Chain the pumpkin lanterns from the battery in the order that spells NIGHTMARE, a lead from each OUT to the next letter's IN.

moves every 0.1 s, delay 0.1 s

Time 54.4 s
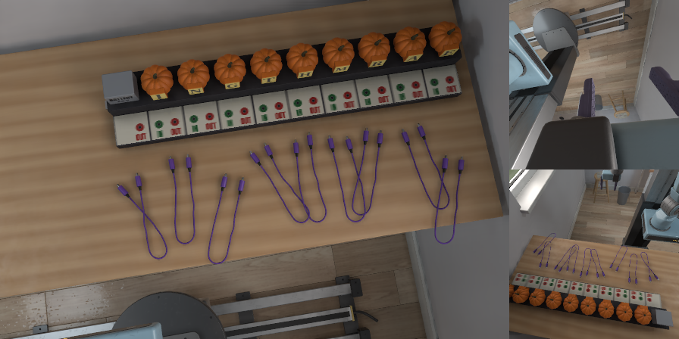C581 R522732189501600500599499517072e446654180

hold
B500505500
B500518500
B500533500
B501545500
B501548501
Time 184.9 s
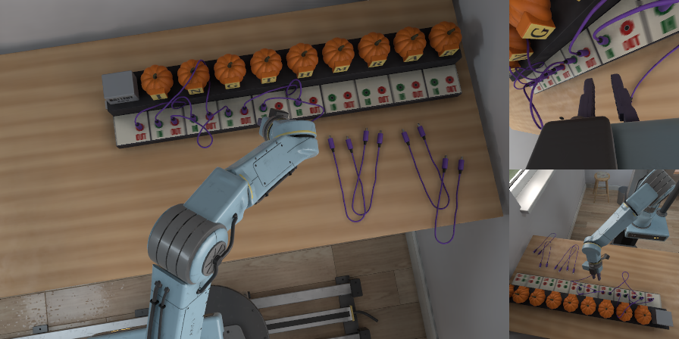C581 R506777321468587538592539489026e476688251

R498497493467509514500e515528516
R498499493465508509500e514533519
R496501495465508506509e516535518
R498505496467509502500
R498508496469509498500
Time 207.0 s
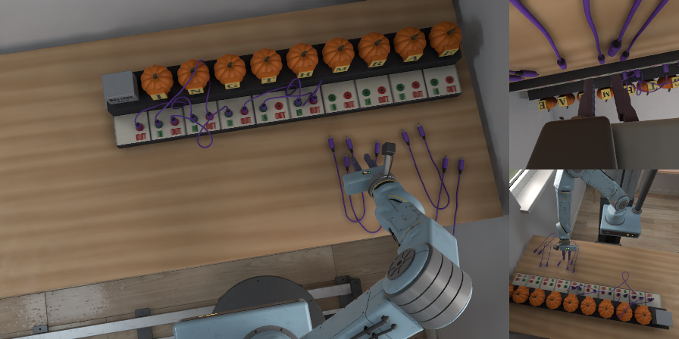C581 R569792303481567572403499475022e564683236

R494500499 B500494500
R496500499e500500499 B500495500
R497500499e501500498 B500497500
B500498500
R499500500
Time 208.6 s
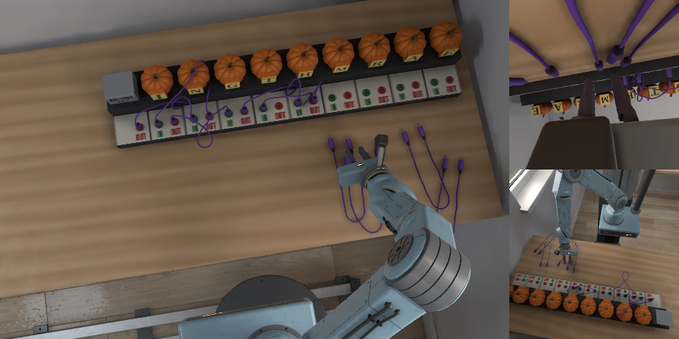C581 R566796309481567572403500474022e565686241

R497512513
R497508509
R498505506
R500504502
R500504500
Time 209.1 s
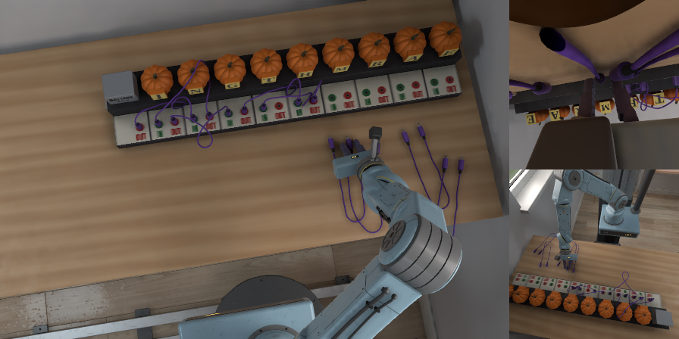C581 R565801314481567572403500474022e565692247

hold
hold
hold
R500501500499500500477
hold
hold
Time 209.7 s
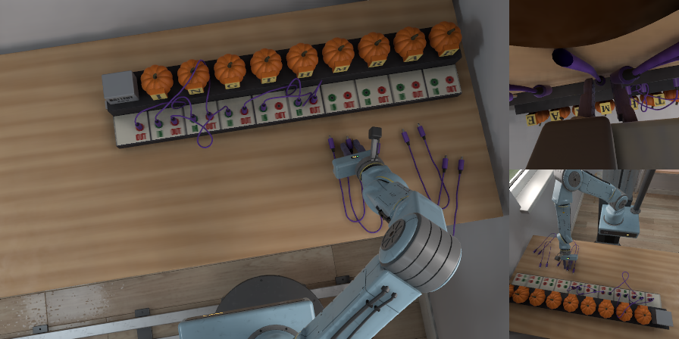C581 R565802314481567571403500474018e565692247

hold
hold
hold
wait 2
R500498500
R500493500
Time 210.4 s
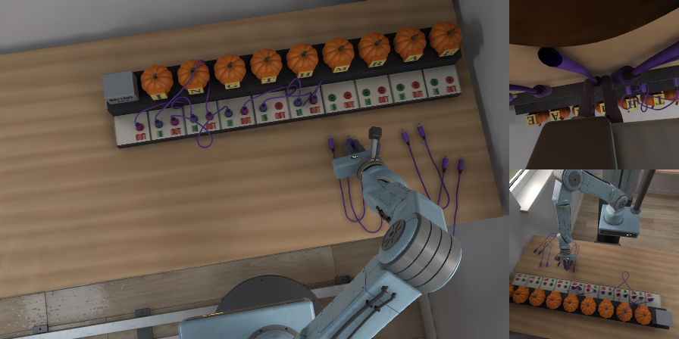C581 R565802314481567571403500474011e565692247

R500484500
R500476500500499500500
R499471500501497498500e496481483
R499470500502494495500e494480482
R498471501503489489500e491481484
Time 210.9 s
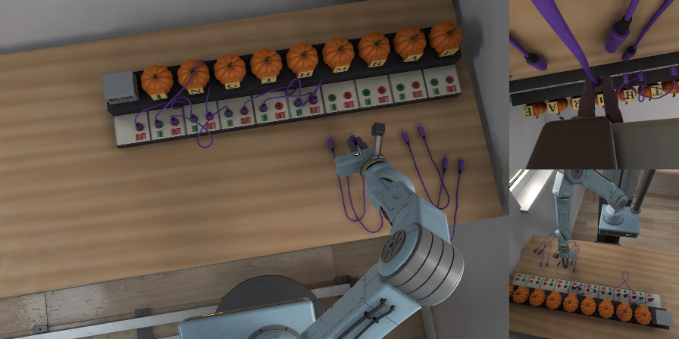C581 R565792314481567571404502472011e563685242

R496473501503483483500
R494479502505476476500
R492487503507470471500
R491494503507466467500
R490497501508464464500
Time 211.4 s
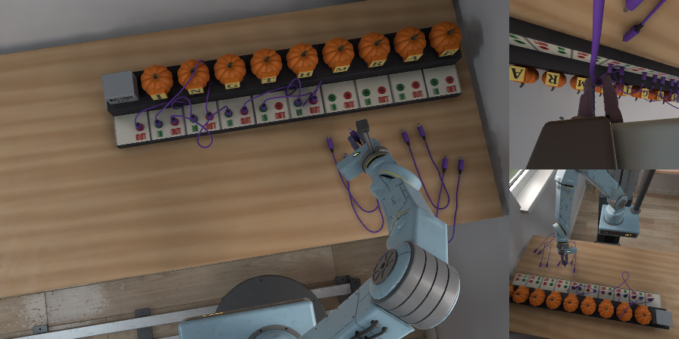C581 R562780315479569569428537442011e557677236

R490499501508463464500e492496501
R491500501508463464500
R492500500508464465500
R492500500507466467500
R493501500507466467500e479497508
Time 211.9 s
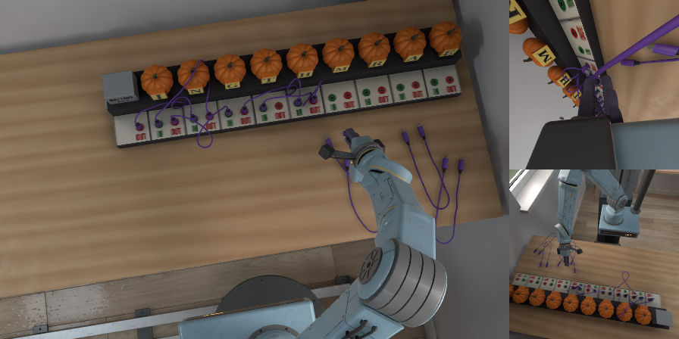C581 R557779315480573566515568429011e552675237

R494502500507466466500e466497515
R494502501507467467500e459498519
R496501501508467468500e458501519
R498502504507469469500e468504516
R498504511507470470500e480507514
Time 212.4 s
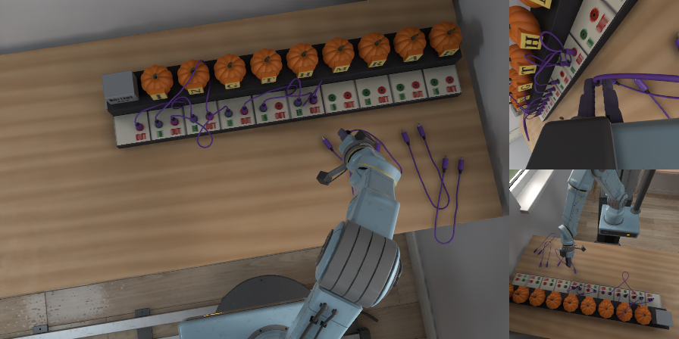C581 R554779316485575564585543470011e535674245

R497506519506474474500
R496507526505480481500
R496507530503487487500
R496507532502493493500
R495507531501497497500
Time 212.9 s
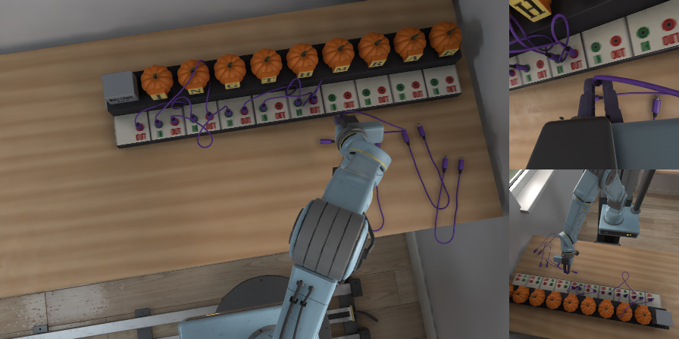C581 R552782326489574566599503513011e528680253

R495506529500499499500
R496505525
R498503517
R499502508
hold
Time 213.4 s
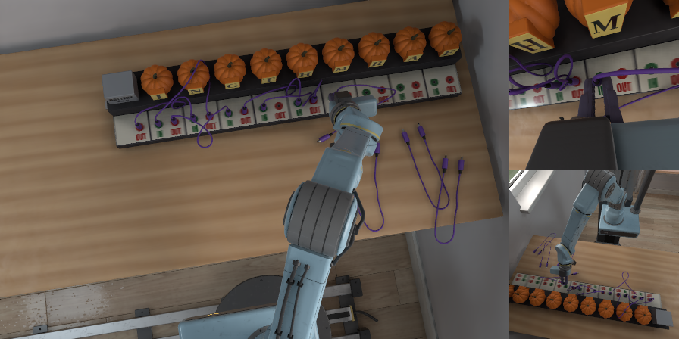C581 R550785340489575566599500516011e527687260

hold
hold
R500500501
R500502501
R500505501
R500508501
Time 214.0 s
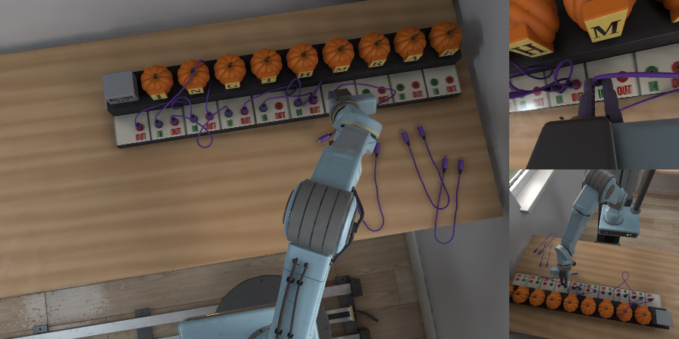C581 R550786341489574566599500516011e526688261

R500510502
R500510501
R500510500
R500510500
R500511500
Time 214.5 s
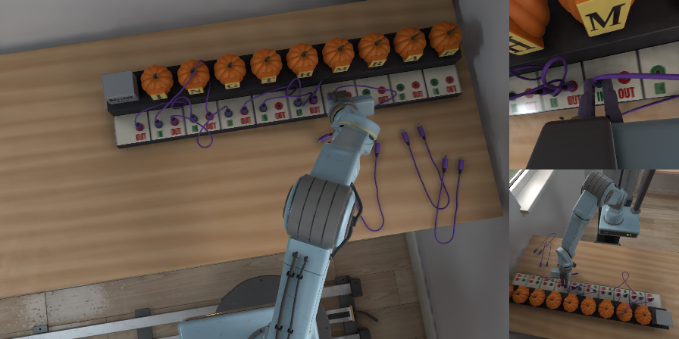C581 R550791342489574566599500516011e527691263

R500511500
R500511501
hold
R500505501
R500503501
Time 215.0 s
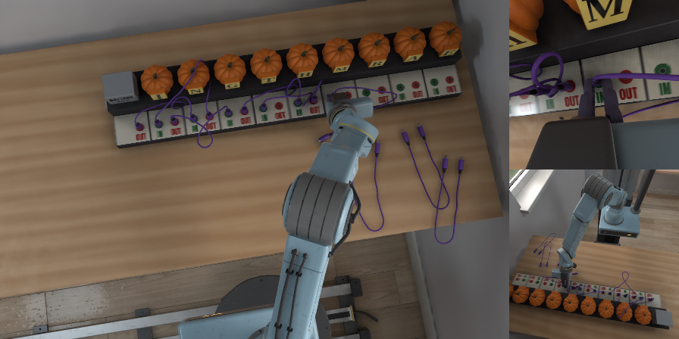C581 R550793342489574567599500516011e526693265

R500502501
hold
R501502501500500500500
hold
hold
R500501500500500500515
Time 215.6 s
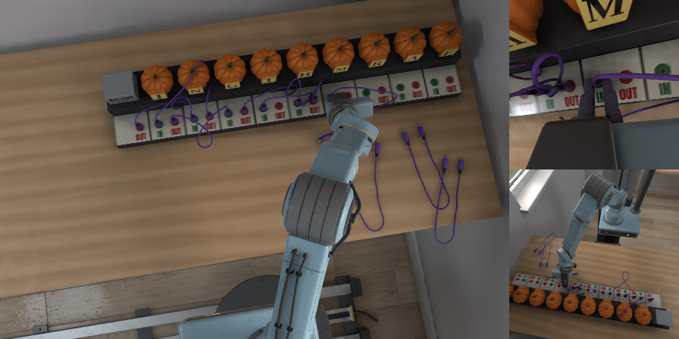C581 R550793342489574566599500516011e526693264

R500499500500500500511
R499499500
R498498500
R499497498
R500494495
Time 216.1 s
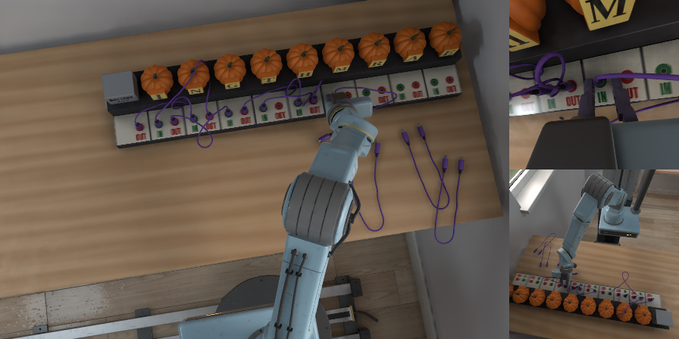C581 R549792342489574566599500516022e526692264

R501488490
R502482486e503482485
R502478484497500501500
R503478484493500503500
R502482487490501504500e498487488
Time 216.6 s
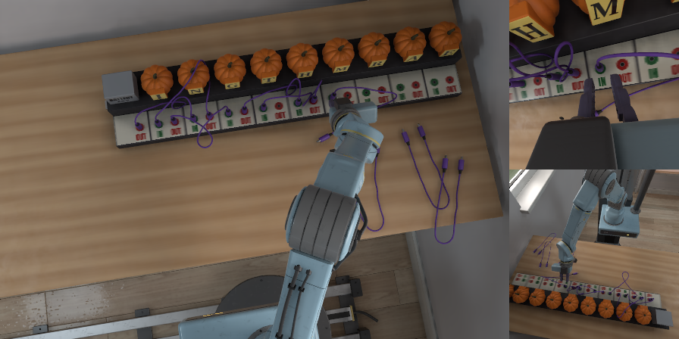C581 R550784335488576564599502516022e527685258

R502487489488501505500e489494496
R501490491487501505500e484499501
R502491491484501506500e481504507
R502493492479502507500e481512513
R502496494475503507500e487518517
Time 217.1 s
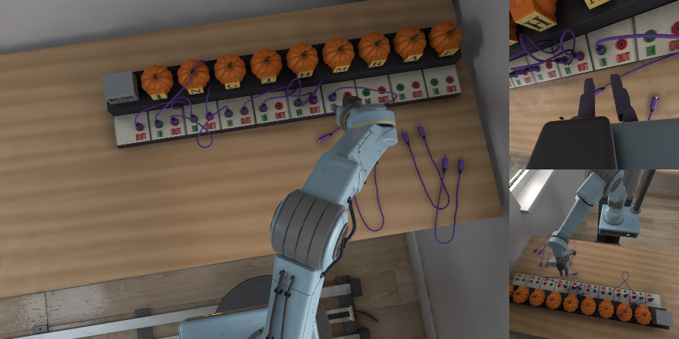C581 R551777329481588544598515511022e522682256

R503497494472505507500e495523520
R503497495471507506500e501528523
R502498496470509506505e510530522
R502499496468512505500e522531519
R503499496468516505507e532531516
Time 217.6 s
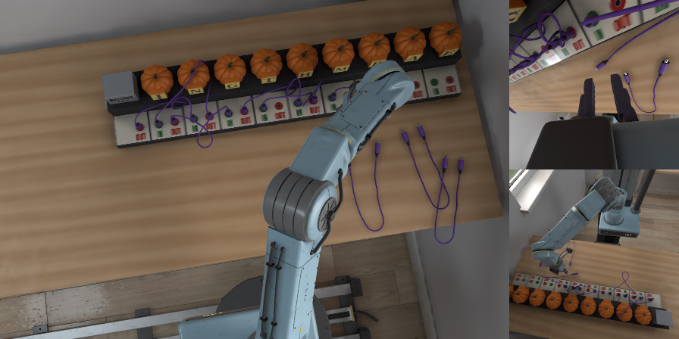C581 R552775326473596498595527486025e520694266

R503499496471519504500e530533515
R502500496472522504503e527536514
R502503497473526505500e527539513
R503506498475528505503
R503512498480527506500
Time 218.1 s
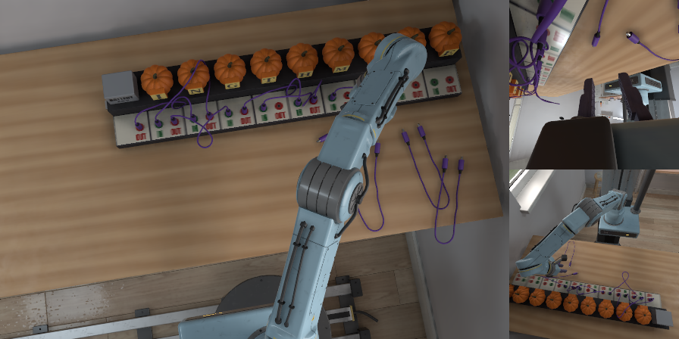C581 R554775324458583464578513438034e534712274

R501518498484525506503
R501520499488518505500
R501520500493511504500
R501516500497506503500
R500510500
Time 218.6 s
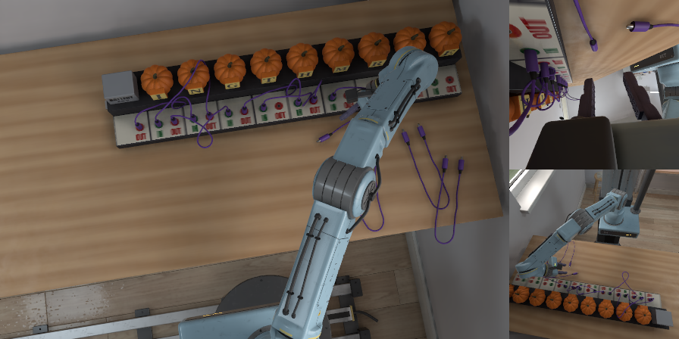C581 R555784324439570464551500414038e543725277

R500504500
R500501500500500500500
R500500500
hold
R499501500500500500493
R494503497501500498500
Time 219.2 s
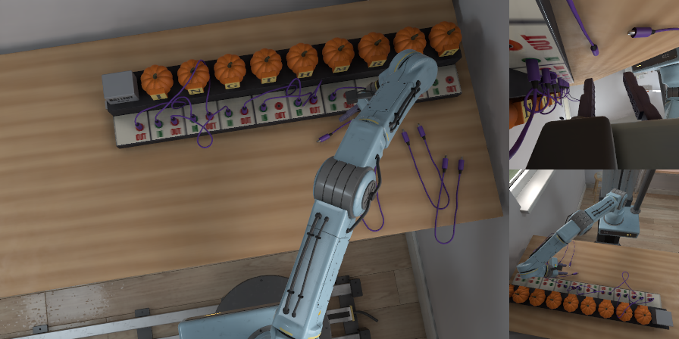C581 R555786324438570464550500414038e543727277

R488507495502500496486
R481512492503500494500
R478518489503501493497
R481522491503501495500
R488523494502500496500
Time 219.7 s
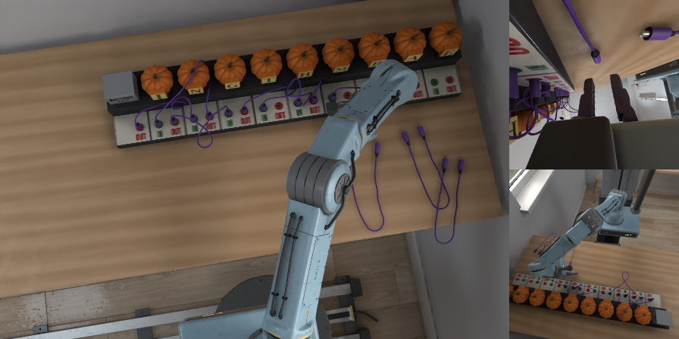C581 R546792320444576468550500413022e531720278

R496520497
R498514499
R500509500
R500505501
R500504500
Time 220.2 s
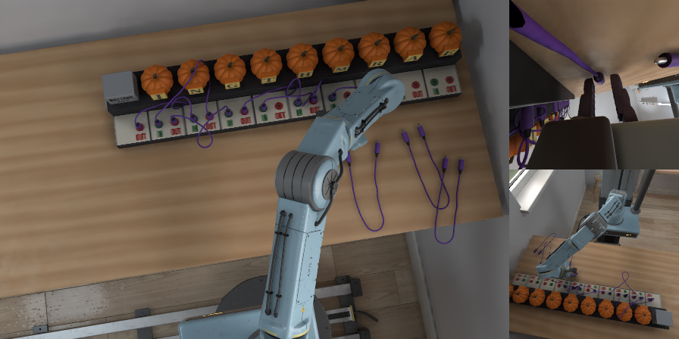C581 R544801319446578469550500413022e526723280

R500504500
hold
hold
R500502500500500500478
hold
hold
